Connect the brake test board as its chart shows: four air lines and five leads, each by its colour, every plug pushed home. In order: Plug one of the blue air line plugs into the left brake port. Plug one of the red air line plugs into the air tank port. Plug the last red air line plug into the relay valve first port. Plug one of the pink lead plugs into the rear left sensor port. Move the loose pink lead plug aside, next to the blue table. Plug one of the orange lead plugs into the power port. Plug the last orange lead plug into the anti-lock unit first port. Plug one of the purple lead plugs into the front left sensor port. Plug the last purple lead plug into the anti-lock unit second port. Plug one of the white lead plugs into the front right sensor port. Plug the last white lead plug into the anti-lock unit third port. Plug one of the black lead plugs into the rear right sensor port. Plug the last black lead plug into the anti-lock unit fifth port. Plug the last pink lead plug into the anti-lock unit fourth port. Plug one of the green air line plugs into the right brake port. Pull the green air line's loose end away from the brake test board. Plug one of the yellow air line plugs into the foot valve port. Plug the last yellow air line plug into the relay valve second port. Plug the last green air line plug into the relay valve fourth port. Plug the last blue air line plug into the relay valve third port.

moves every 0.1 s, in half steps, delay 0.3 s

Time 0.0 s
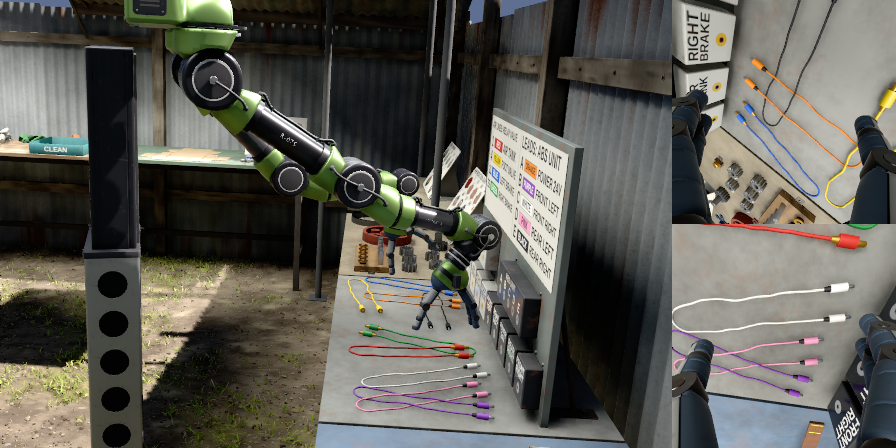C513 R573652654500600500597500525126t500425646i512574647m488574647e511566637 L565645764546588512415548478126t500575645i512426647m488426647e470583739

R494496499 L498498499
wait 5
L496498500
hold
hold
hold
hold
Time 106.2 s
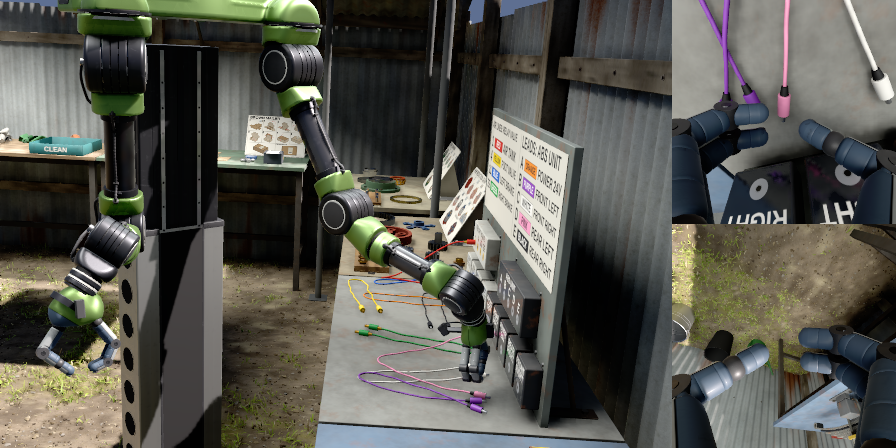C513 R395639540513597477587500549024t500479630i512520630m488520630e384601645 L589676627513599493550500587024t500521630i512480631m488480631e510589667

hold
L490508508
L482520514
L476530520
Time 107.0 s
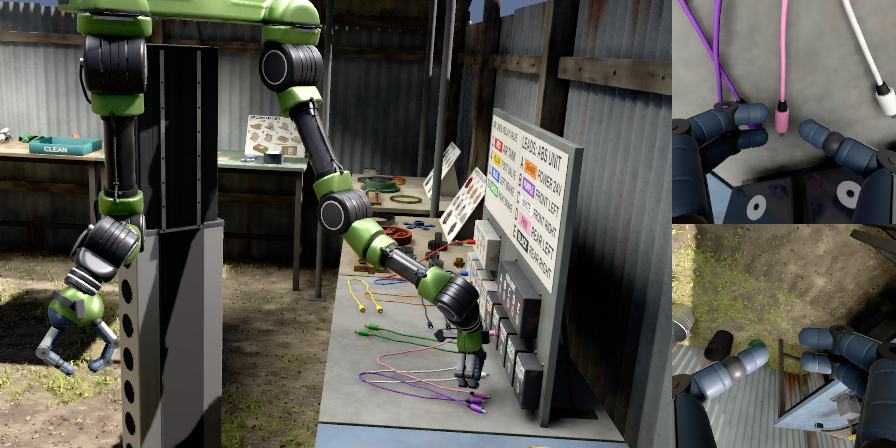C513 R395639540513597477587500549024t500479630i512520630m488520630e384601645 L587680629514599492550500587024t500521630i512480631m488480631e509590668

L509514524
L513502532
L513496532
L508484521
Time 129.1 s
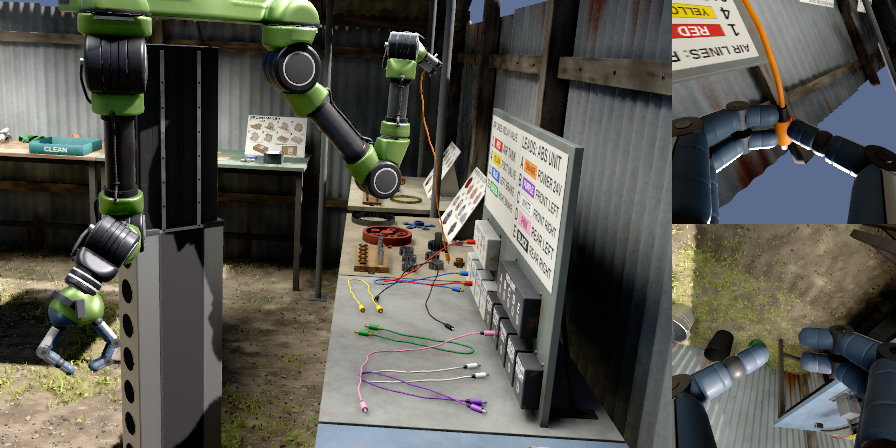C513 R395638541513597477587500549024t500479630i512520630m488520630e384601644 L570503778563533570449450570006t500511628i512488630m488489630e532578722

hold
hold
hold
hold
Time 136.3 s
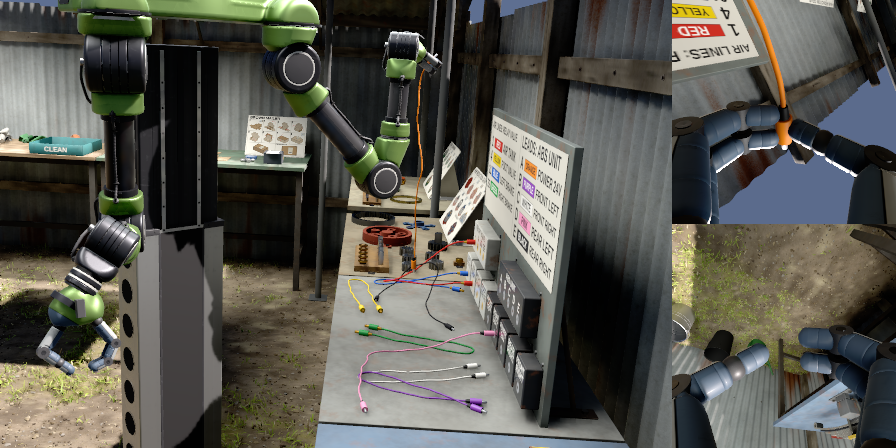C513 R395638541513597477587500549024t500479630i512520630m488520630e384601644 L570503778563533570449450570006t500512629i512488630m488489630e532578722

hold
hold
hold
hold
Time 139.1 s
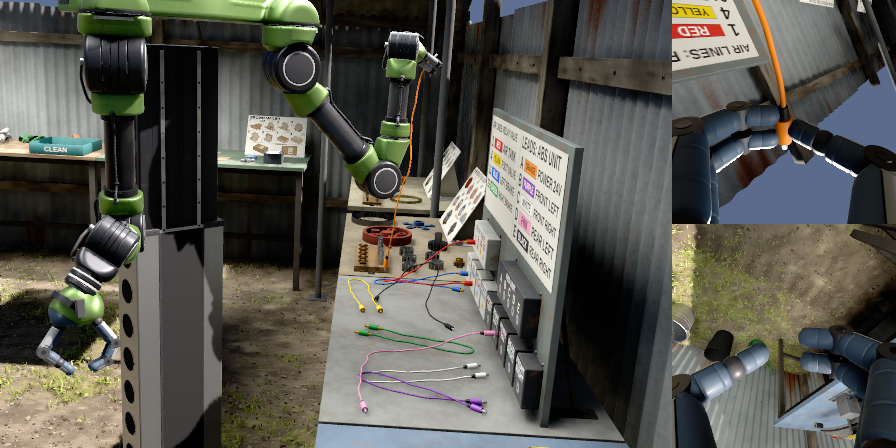C513 R395638541513597477587500549024t500479630i512520630m488520630e384601644 L570503778563533570449450570006t500512629i512488630m488489630e532578722

hold
hold
hold
hold
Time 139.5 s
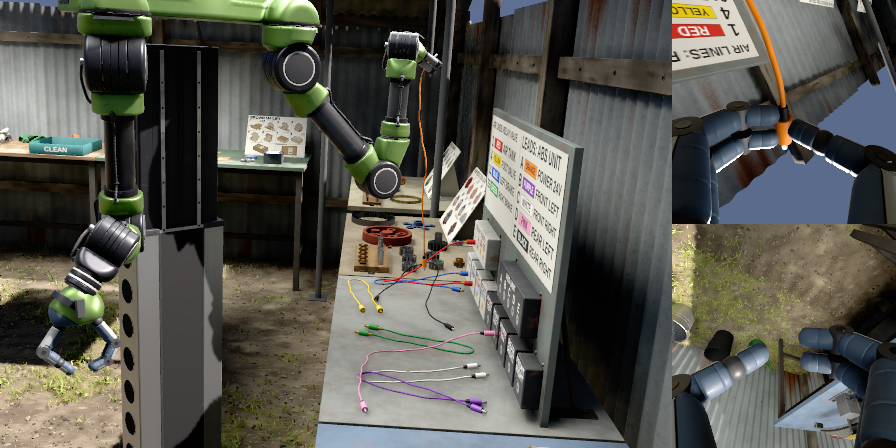C513 R395638541513597477587500549024t500479630i512520630m488520630e384601644 L570503778563533570449450570006t500512629i512488630m488489630e532578722

hold
hold
hold
hold
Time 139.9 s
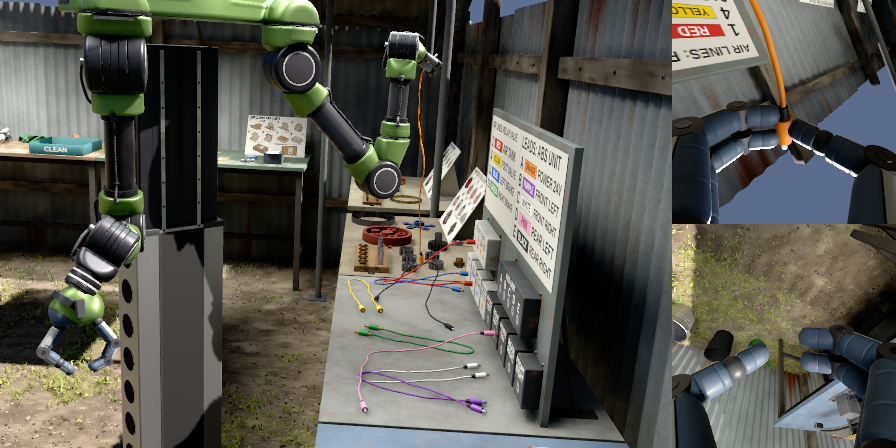C513 R395638541513597477587500549024t500479630i512520630m488520630e384601644 L570503778563533570449450570006t500512629i512488630m488489630e532578722

hold
hold
hold
hold
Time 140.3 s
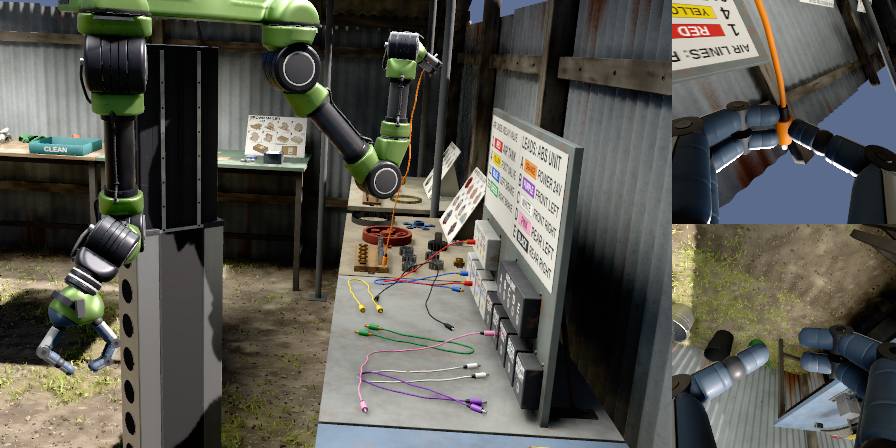C513 R395638541513597477587500549024t500479630i512520630m488520630e384601644 L570503778563533570449450570006t500512629i512488630m488489630e532578722

hold
hold
hold
hold
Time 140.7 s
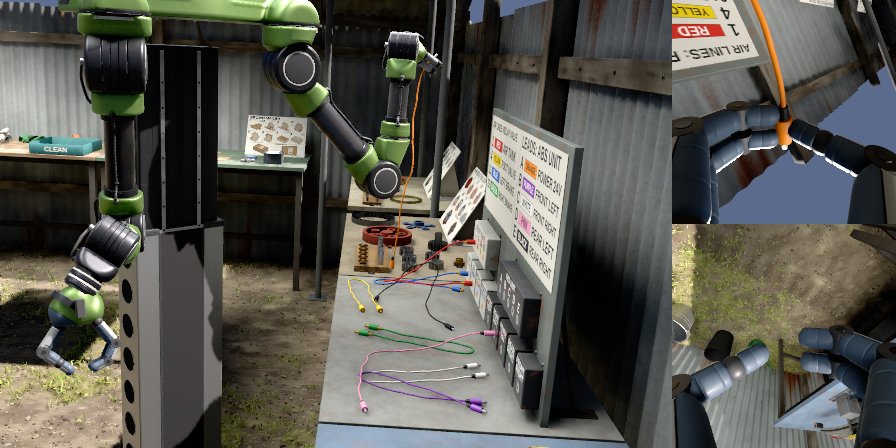C513 R395638541513597477587500549024t500479630i512520630m488520630e384601644 L570503778563533570449450570006t500512629i512488630m488489630e532578722

hold
hold
hold
hold
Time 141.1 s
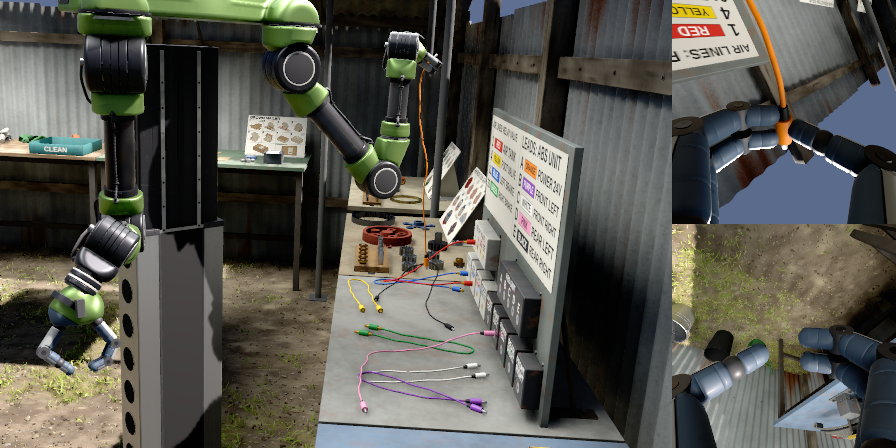C513 R395638541513597477587500549024t500479630i512520630m488520630e384601644 L570503778563533570449450570006t500512629i512488630m488489630e532578722

hold
hold
hold
hold
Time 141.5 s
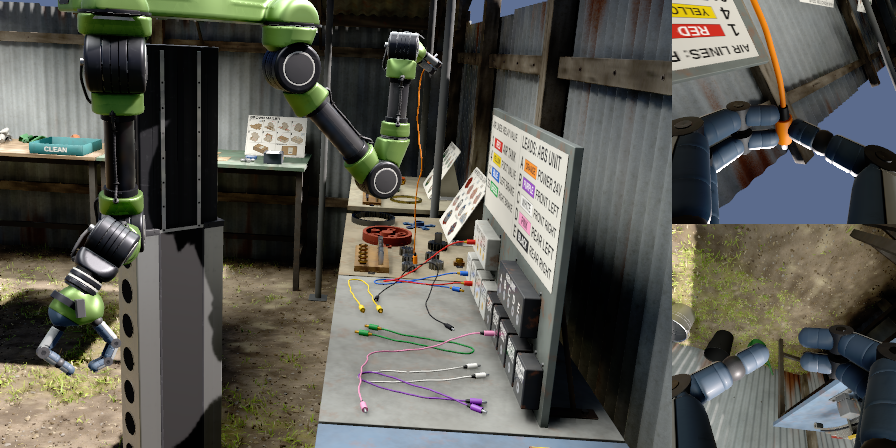C513 R395638541513597477587500549024t500479630i512520630m488520630e384601644 L570503778563533570449450570006t500512629i512488630m488489630e532578722

hold
hold
hold
L494522487495500508500
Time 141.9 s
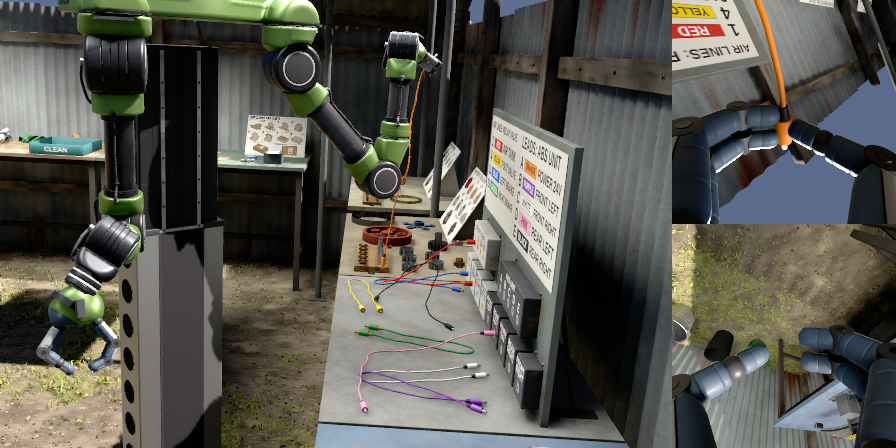C513 R395638541513597477587500549024t500479630i512520630m488520630e384601644 L570503778563533570449450570006t500512629i512488630m488489630e532578722

L493550470489498517500
L493582446482498529500
L497600425479500538500
L499612410476502546500
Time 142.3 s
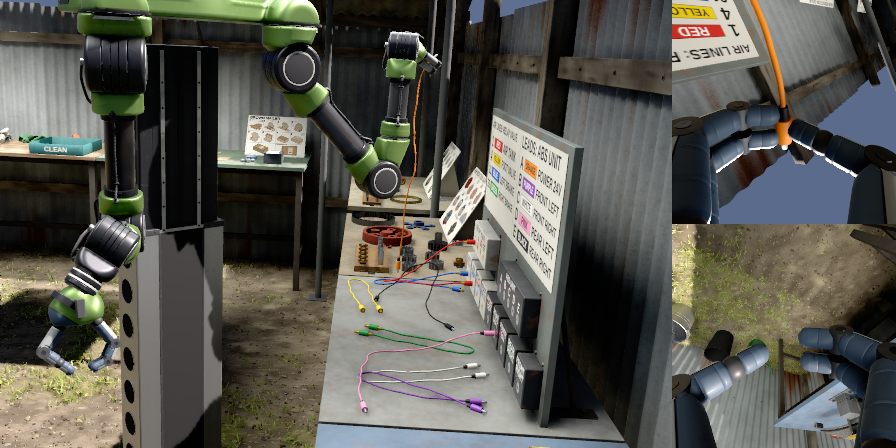C513 R395638541513597477587500549024t500479630i512520630m488520630e384601644 L570504778563534570449450570006t500512629i512488630m488489630e532578721

L500616401478502550500
L502616398479504553500
L504614394481506554500
L504612392482508555500
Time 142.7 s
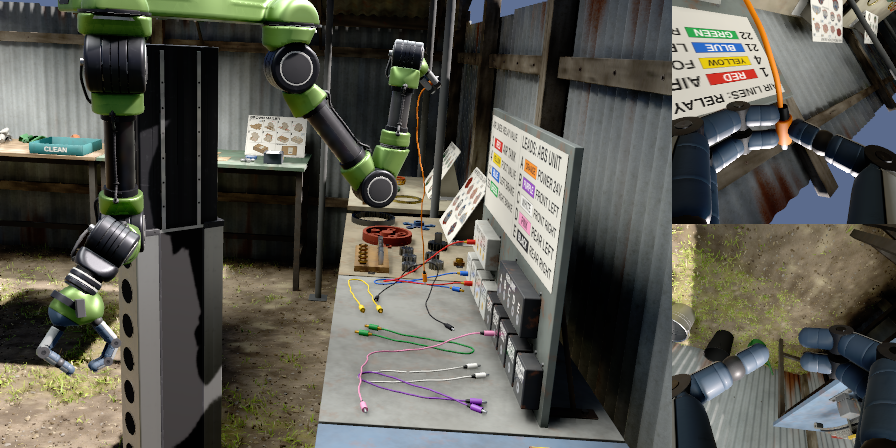C513 R395638541513597477587500549024t500479630i512520630m488520630e384601644 L570520766554554565460449576006t500512629i512488630m488489630e529583712

L500612390485508554500
L496610389491510553500
L491610389494512551500
L487610388498516548500
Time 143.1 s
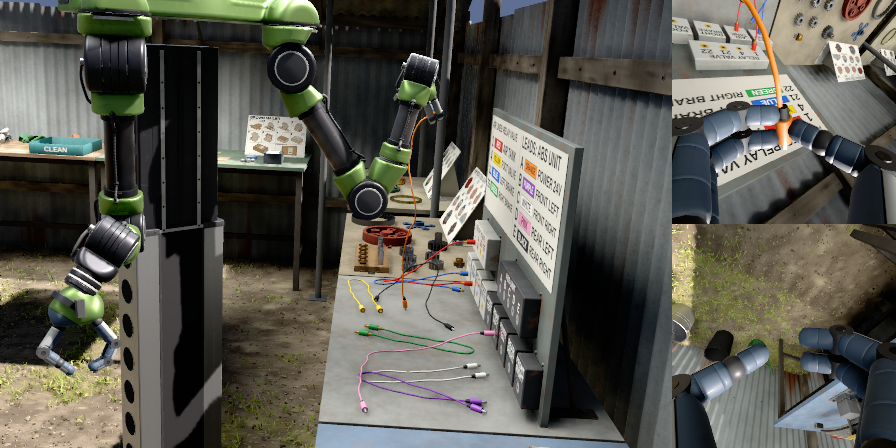C513 R395638541513597477587500549024t500479630i512520630m488520630e384601644 L570541748535574557478447582006t500512629i512488630m488489630e523589700

L481612390499518547500
L474612390502522542500
L469612391506526536500
L463612392507530530500
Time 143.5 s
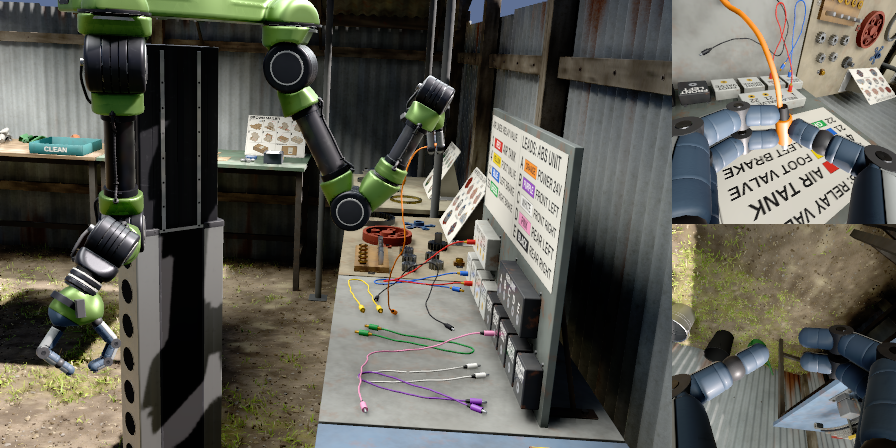C513 R395638541513597477587500549024t500479630i512520630m488520630e384601644 L569560729514584553500447585006t500512629i512488630m488489630e513594692

L459612392508534526500
L455614394508538521500
L456614397507542516500
L454616399503544511500
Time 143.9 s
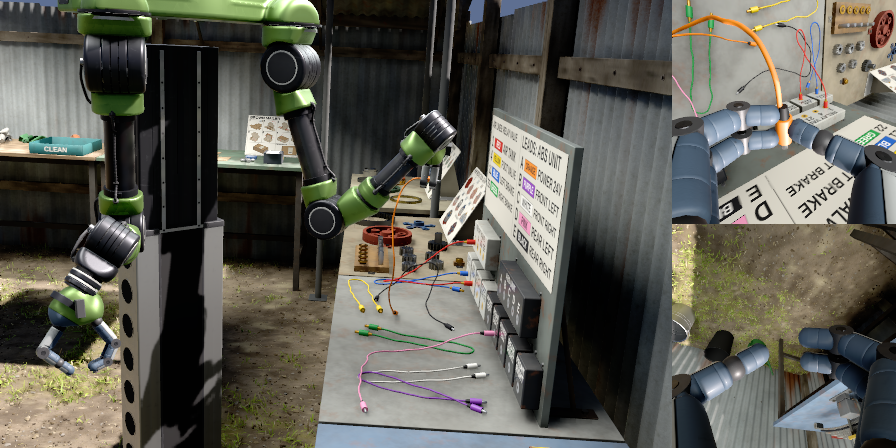C513 R395638541513597477587500549024t500479630i512520630m488520630e384601644 L564580710502584555525446581006t500512629i512488630m488489630e498599688

L458618401497546508500
L465622405492544505500
L477626408486538503500
L499630417481528500500
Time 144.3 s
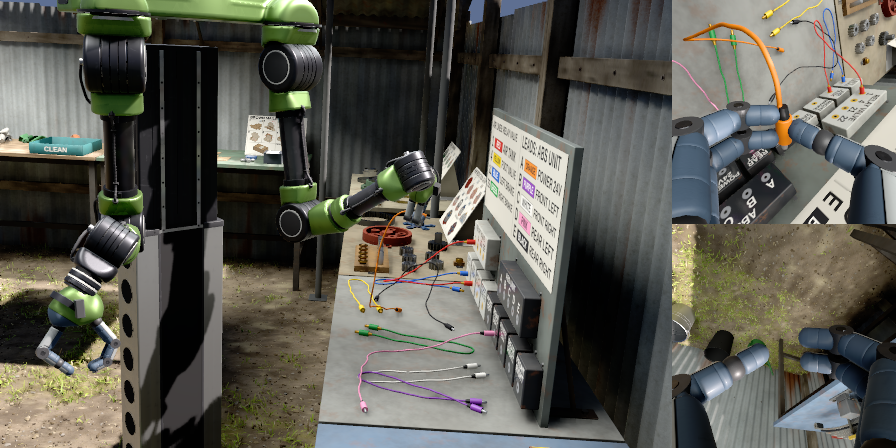C513 R395639540513597477587500549024t500479630i512520630m488520630e384601644 L557599692507581558548446569006t500512629i512488630m488489630e482602692

L525632429475514499500
L554634444469498497500
L573630458460486496500
L589626470455474493500
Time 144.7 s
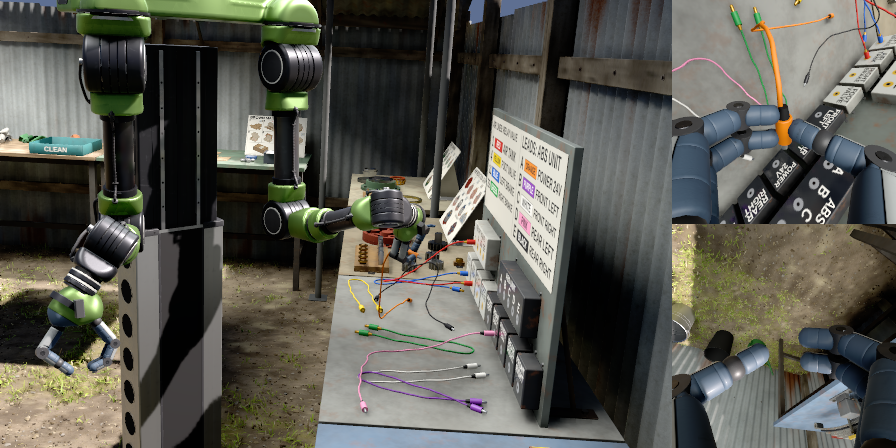C513 R395639540513597477587500549024t500479630i512520630m488520630e384601644 L553621676518584552564450558006t500512629i512488630m488489630e474603697

L596622482449466492500
L603618489445456490500
L609612495444450489500
L614602498445444487500
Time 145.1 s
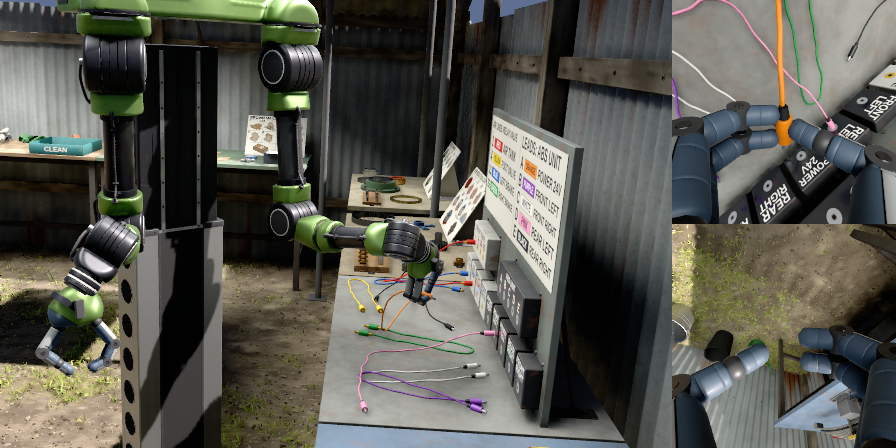C513 R395639540513597477587500549024t500479630i512520630m488520630e384601644 L564644667517592535560462570006t500512629i512488630m488489630e479602692

L613590500448444489500
L602564499464454497500
L583536499482470503500
L552514499494486506500
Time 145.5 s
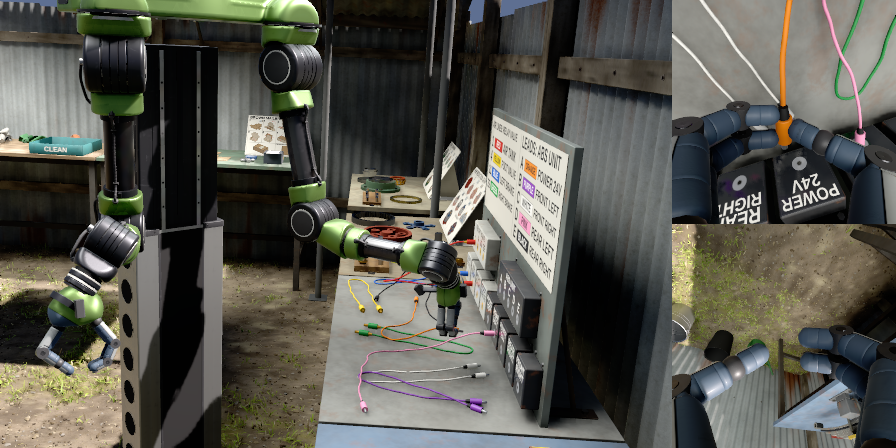C513 R395638540513597477587500549024t500479630i512520630m488520630e384601644 L582664664517598509536485592006t500512629i512488630m488489630e493600686

L523502500498494503500
hold
Li500515490
hold
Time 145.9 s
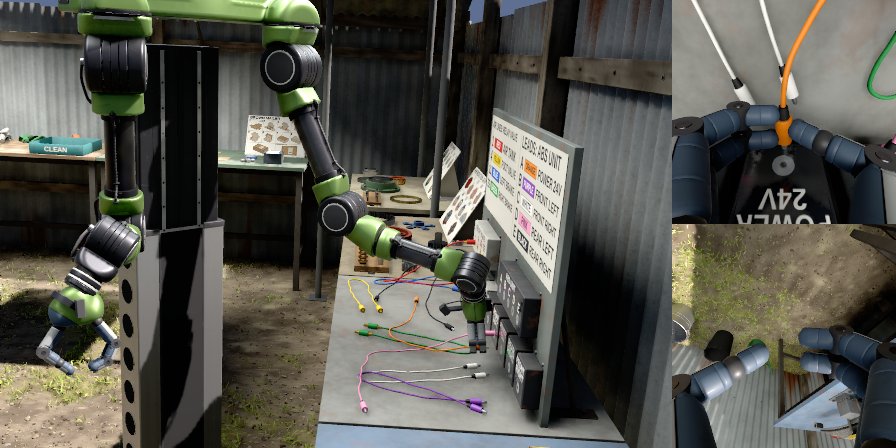C513 R395638541513597477587500549024t500479630i512520630m488520630e384601644 L597674663516599498515500599006t500512629i512488630m488489630e510594681

hold
hold
hold
L502498501
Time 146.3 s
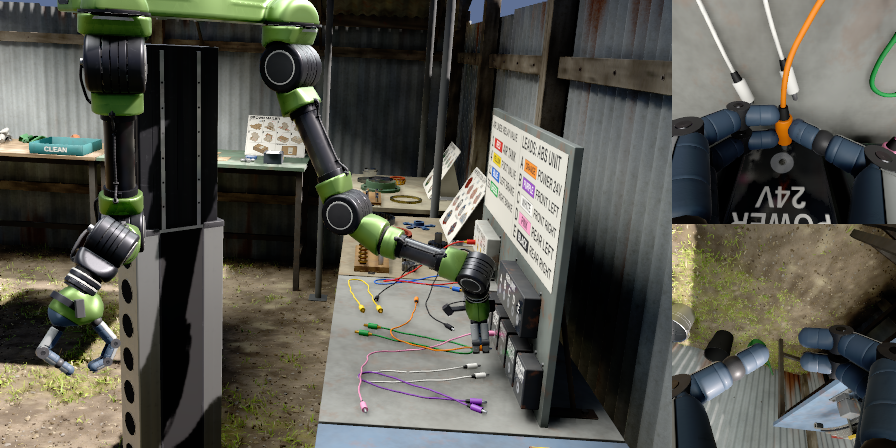C513 R395638541513597477587500549024t500479630i512520630m488520630e384601645 L598673663515599497514500599006t500512629i512488630m488489630e511593681

hold
hold
hold
L508498498501502498500
